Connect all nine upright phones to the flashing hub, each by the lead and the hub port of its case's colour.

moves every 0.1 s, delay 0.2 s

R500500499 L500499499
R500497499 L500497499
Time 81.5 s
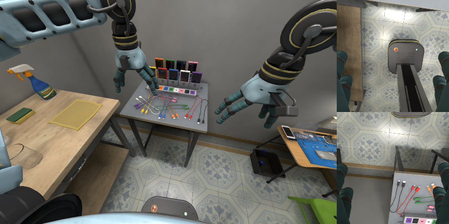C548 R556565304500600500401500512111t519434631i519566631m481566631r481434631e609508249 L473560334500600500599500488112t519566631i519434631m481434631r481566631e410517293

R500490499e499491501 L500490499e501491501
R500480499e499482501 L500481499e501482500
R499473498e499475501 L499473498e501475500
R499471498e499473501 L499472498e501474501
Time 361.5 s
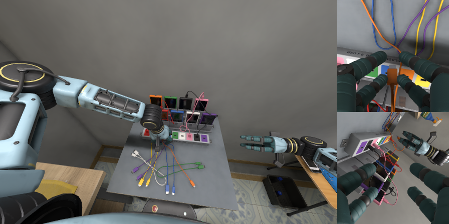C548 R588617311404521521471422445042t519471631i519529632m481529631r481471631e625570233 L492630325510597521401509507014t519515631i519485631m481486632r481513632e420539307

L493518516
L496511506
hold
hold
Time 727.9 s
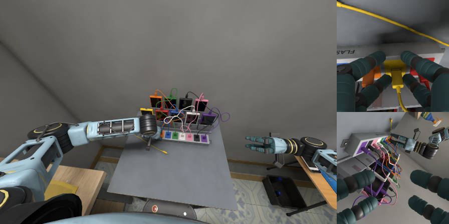C548 R589618310405521521471422445037t519473611i519527611m481527611r481473611e624575231 L480642334499594534401494514021t519519631i519482631m481490631r481523634e407582294

L495489501500498494500r500498499
Lm500494500r500497498
Lr500496499
Lr500496499
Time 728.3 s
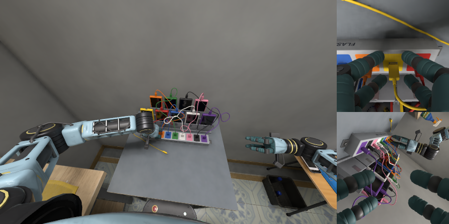C548 R589618310405521521471422445037t519473611i519527611m481527611r481473611e624575231 L479639335503594534401499512021t519518631i519481631m481482631r481523633e404580293

Lr500497499
hold
hold
Lt500497500i500503500m500517495r500484496
Lm500520493r500479493
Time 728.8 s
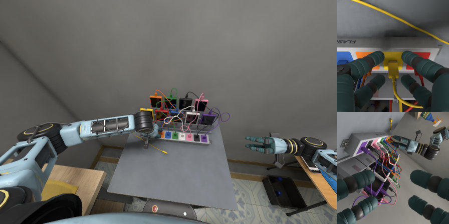C548 R589618310405521521471422445037t519473611i519527611m481527611r481473611e624575231 L479638335504594534401500512021t519518631i519481631m481482631r481519631e404580293

hold
Lm500514493r500484492
Lm500521488r500479488
hold
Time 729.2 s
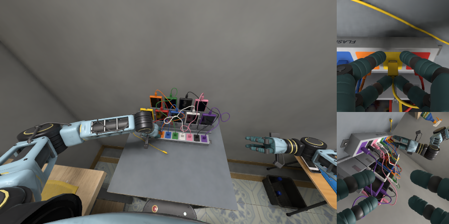C548 R589618310405521521471422445037t519473611i519527611m481527611r481473611e624575231 L479638335504594534401500512015t519516631i519484631m481492629r481508629e404580293

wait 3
L499501500
L499503500
L499505501499500500500
L499507501
L499509501
L498510500
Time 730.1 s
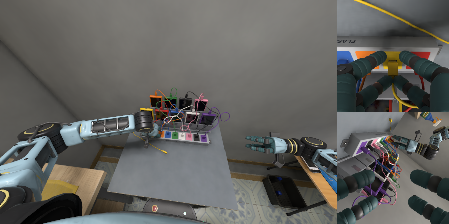C548 R589618311405521521471422445037t519473611i519527611m481527611r481473611e624575232 L479639336504594534401500512015t519516631i519484631m481492629r481508629e404581293

L498511500
L498510500
L498511500
hold
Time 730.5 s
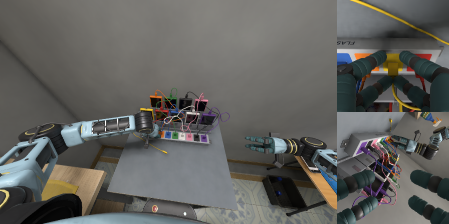C548 R589618311404521521471422445037t519473611i519527611m481527611r481473611e624575232 L479640336504594534401500512015t519516631i519484631m481493629r481508629e404581293

hold
hold
L499505500499500500500t500503500i500497500m500487503r500512503
L499501499m500484503r500514503
L499500499m500482504r500516504
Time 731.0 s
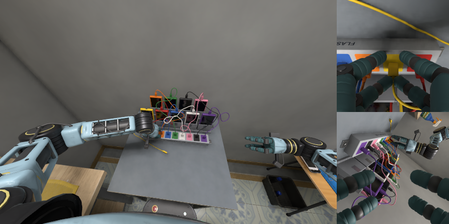C548 R589618311405521521471422445037t519473611i519527611m481527611r481473611e624575232 L479640336504594535401500512015t519516631i519484631m481493628r481509628e404581294

Lm500488503r500515504
L499497498500500500500m500499501r500503501
L499496496m500504500r500497500
L498493485m500505499r500495499
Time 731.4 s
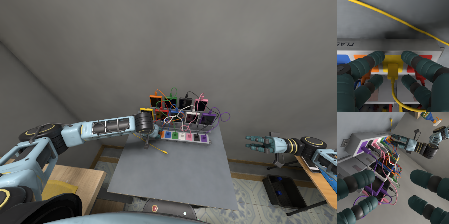C548 R589618310405521521471422445037t519473611i519527611m481527611r481473611e624575231 L479640335504594534401500512021t519518631i519482631m481477632r481524632e404581292

L497489474500499498500r500496499
L502486465496493490500
L508485463492486480500
L513489467487480473500
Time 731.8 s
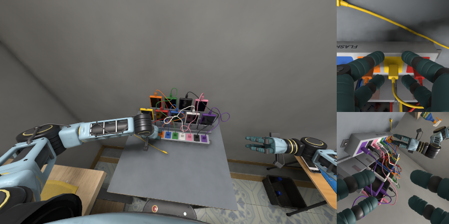C548 R589618310404521521471422445037t519473611i519527611m481527611r481473611e624575231 L479638330505594535401501511021t519518631i519482631m481481631r481520631e401581290

L515494474484478469500
L515499481480477468500
L514502486478477468500
L512504490475477469500e484497481
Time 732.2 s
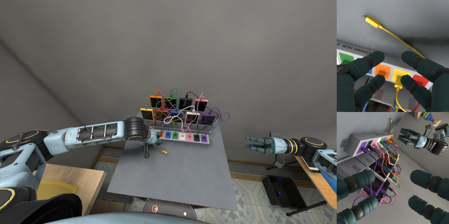C548 R589618310404521521471422445037t519473611i519527611m481527611r481473611e624575231 L484634319526593525405530487021t519518631i519481631m481481631r481519631e395581284

L511505493473478471500
L509506495471479472500
L507507497469480473500
L505508499467481475500
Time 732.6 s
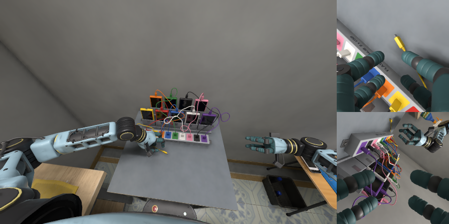C548 R589618310405521521471422445037t519473611i519527611m481527611r481473611e624575231 L489636315553584509427550453021t519518631i519481631m481481631r481519631e390581278

L504508501466483477500
L503508501464485478500
L503509501463487479500
L503510500461489481500
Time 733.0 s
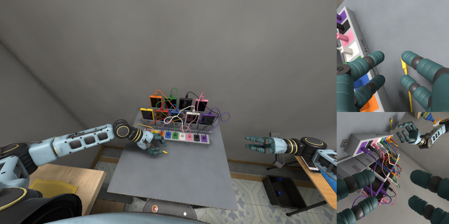C548 R589618310405521521471422445037t519473611i519527611m481527611r481473611e624575231 L491638315574567493454543422021t519518631i519481631m481481631r481519631e390584275

L503512500462491483500
L504516499470494487500
L505519498480496491500
L504514498489498495500
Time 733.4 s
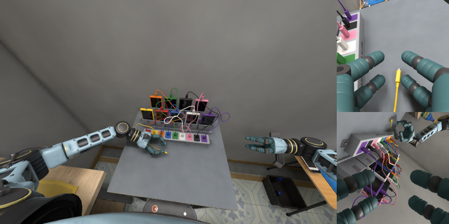C548 R589618310405521521471422445037t519473611i519527611m481527611r481473611e624575231 L493641315588543479471511405021t519519631i519481631m481481631r481519631e396592274

L502508498
hold
hold
hold
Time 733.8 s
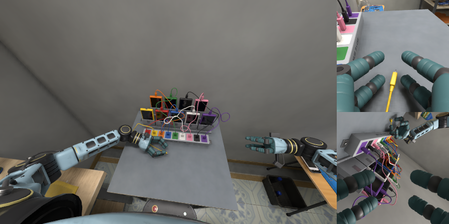C548 R589618310405521521471422445037t519473611i519527611m481527611r481473611e624575231 L494645314591534476474500403021t519519631i519481631m481481631r481519631e399596274

L499500499
L500501499
L502502498501501500500
L502503498
L502504498
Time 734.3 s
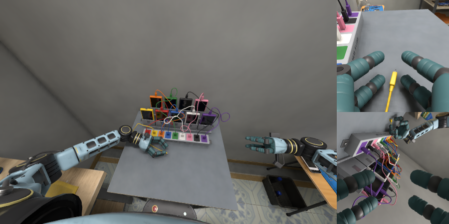C548 R589618310405521521471422445037t519473611i519527611m481527611r481473611e624575231 L494646314591534475474500403021t519519631i519481631m481481631r481519631e399596274

L501505499
L500505499
L500505499
L499504499
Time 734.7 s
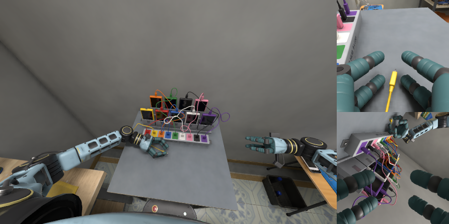C548 R589618310405521521471422445037t519473611i519527611m481527611r481473611e624575231 L495648314591534475473500404021t519519631i519481631m481481631r481519631e400597274

L499503499
L499503499
hold
L499500499
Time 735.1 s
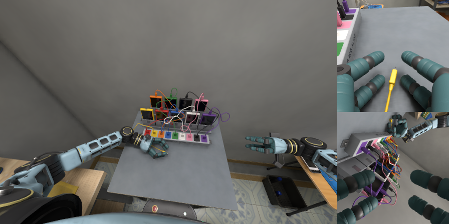C548 R589618310405521521471422445037t519473611i519527611m481527611r481473611e624575231 L495649314591534475473500404021t519519631i519481631m481481631r481519631e401598274

hold
hold
Lr500499500
hold
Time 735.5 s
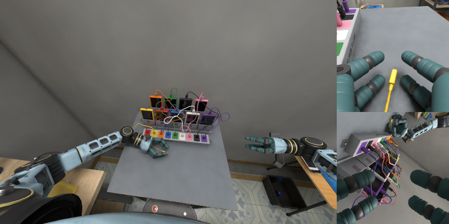C548 R589618310405521521471422445037t519473611i519527611m481527611r481473611e624575231 L495649314591534475473500404021t519519631i519481631m481481631r481519631e401598274

hold
Lt500506500i500495500m500505500r500495500
Lt500508500i500492500m500518495r500482495
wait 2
Lm500510496r500489496
hold
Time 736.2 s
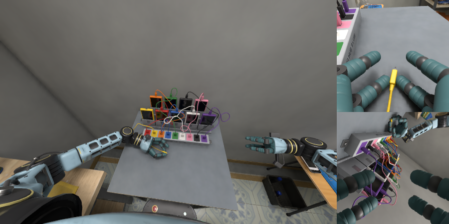C548 R589618310405521521471422445037t519473611i519527611m481527611r481473611e624575231 L495649314591534475473500404035t519526631i519475631m481490630r481510630e401598274

hold
hold
hold
L500485500
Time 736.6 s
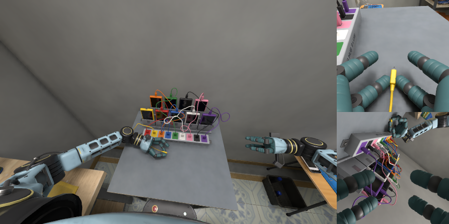C548 R589618310405521521471422445037t519473611i519527611m481527611r481473611e624575231 L495649314591534475473500404037t519526631i519474631m481490630r481510630e401598274

L499470500502500500500
L498458500512504501500
L496455499523510501500
L494458500533515501500
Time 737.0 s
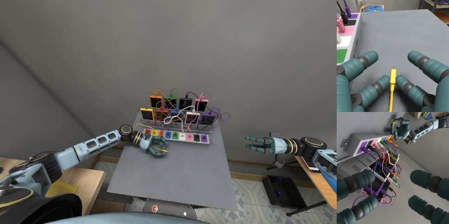C548 R589618310404521521471422445037t519473611i519527611m481527611r481473611e624575231 L495641314590536476473504404037t519526631i519474631m481490630r481510630e398594274

L492463502537518501500
L491470505538520501500
L490473509538521501500
L488476511538523501500e496485510
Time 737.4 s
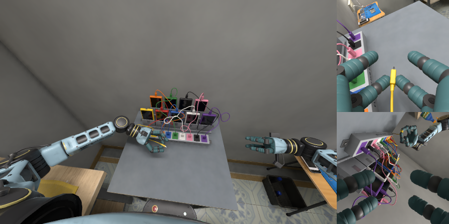C548 R589618310404521521471422445037t519473611i519527611m481527611r481473611e624575231 L493629315585547476455539419037t519526631i519474631m481490630r481510630e393588275

L487477514537524501500
L485479516536525502500
L485480518535526502500
L484481520534527503500
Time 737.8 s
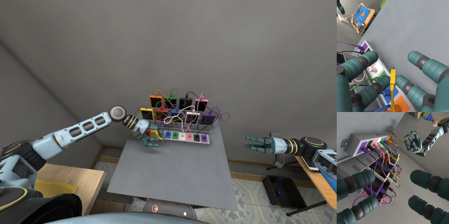C548 R589618310405521521471422445037t519473611i519527611m481527611r481473611e624575231 L488621319578559477438566458037t519526631i519474631m481490630r481510630e392583278

L483482522533528503500
L482482524533530503500
L482483525532531503500
L482483527530532503500
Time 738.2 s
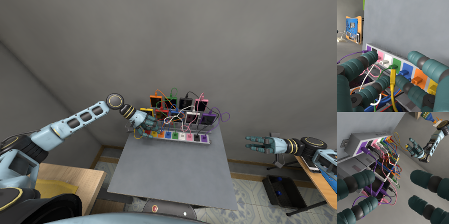C548 R589618310405521521471422445037t519473611i519527611m481527611r481473611e624575231 L483615327568570479430571507037t519526631i519474631m481490630r481510630e393580282

L481483528529532504500
L481483530528533504500
L481484530527535504500
L482485531526536504500e516487521
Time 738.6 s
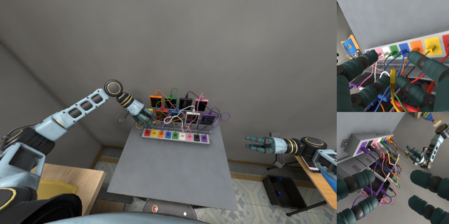C548 R589618310405521521471422445037t519473611i519527611m481527611r481473611e624575231 L476610337558579481439557555037t519526631i519474631m481490630r481510630e397578288

L482486531525536505500
L482487532523537505500
L483489532522538505500
L484492532521538506500
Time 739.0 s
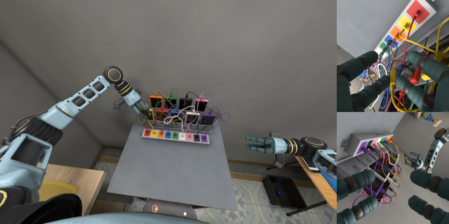C548 R589618310405521521471422445037t519473611i519527611m481527611r481473611e624575231 L470605347546587483468534589037t519526631i519474631m481490630r481510630e402574295

L485496530519537506500
L489505526514528505500
L493513521509517503500
L496514513
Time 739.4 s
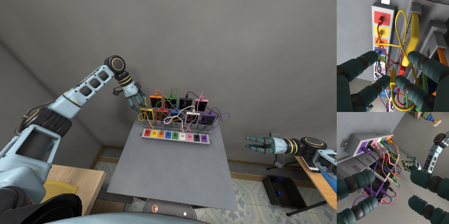C548 R589618310405521521471422445037t519473611i519527611m481527611r481473611e624575231 L465604358534593485507513599037t519526631i519474631m481490630r481510630e409570301

hold
hold
hold
hold
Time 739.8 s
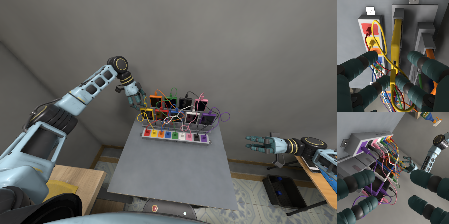C548 R589618310405521521471422445037t519473611i519527611m481527611r481473611e624575231 L464607361532594487513509599037t519526631i519474631m481490630r481510630e411570302

hold
hold
Lm500516490r500484491
Lm500517490r500483491
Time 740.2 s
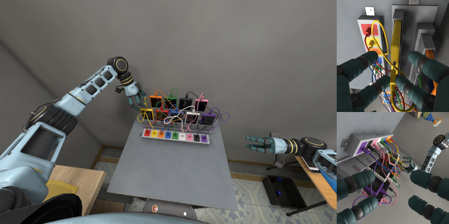C548 R589618310405521521471422445037t519473611i519527611m481527611r481473611e624575231 L464608362532594487513509599037t519526631i519474631m481490630r481510630e411570302

hold
hold
Lm500515492r500483491
hold
